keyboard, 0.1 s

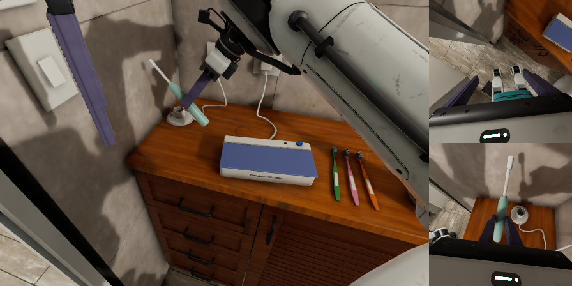R -72 319 536, -59 80 4, 24 12 96, 27. L -174 141 147, 0 100 0, 89 0 46, 128. Camera 445, 0 66 75, 100 0 0

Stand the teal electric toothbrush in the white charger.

R> a1 r5 w10 i2 j4 x27
